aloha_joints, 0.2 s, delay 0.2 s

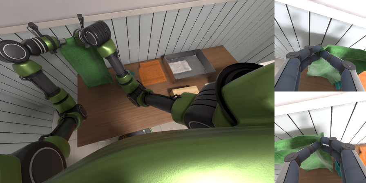R joints -30 36 112 13 -83 111, 669 86 460, 81 0 -59, -5 -100 -7, 0, tips 0 -8 142, 12 8 144, -12 10 145. L joints 13 31 123 51 -97 99, 669 246 459, 81 0 -59, 8 -99 11, 0, tips 0 8 143, 12 -8 145, -12 -7 144. Torso joints 701. Base. Camera 94 -17 835, 41 -13 -90, -31 -95 0
[0.231, 0.547, 2.149, 0.892, -1.693, 1.720, 0.00, 0.000, 0.008, 0.143, 0.012, -0.008, 0.145, -0.012, -0.007, 0.144, -0.530, 0.637, 1.957, 0.227, -1.449, 1.930, 0.00, 0.000, -0.008, 0.142, 0.012, 0.008, 0.144, -0.012, 0.010, 0.145, 0.701, 0.000, 0.000, 0.000]

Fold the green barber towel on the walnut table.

[0.258, 0.456, 2.263, 0.921, -1.771, 1.783, 0.00, 0.000, -0.007, 0.136, 0.012, 0.003, 0.140, -0.012, 0.003, 0.140, -0.574, 0.566, 2.054, 0.205, -1.531, 2.009, 0.00, 0.000, 0.006, 0.135, 0.012, -0.002, 0.140, -0.012, -0.002, 0.141, 0.701, 0.000, 0.000, 0.000]
